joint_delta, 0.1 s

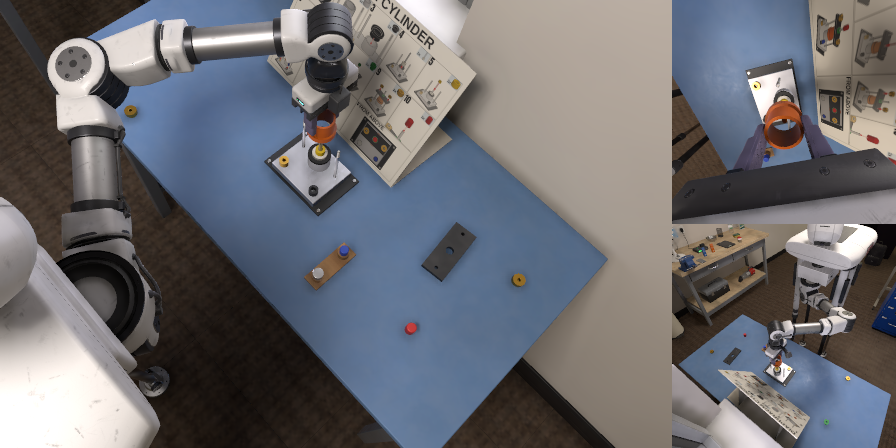R joints -62 101 78 102 76 99 49, 723 84 182, 1 -1 -100, 100 -1 1, 47. Torso joints 632. Base. Camera 304 -289 1021, 32 23 -92, 72 -69 8

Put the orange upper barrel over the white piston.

R494466541526542464493494 B500500500
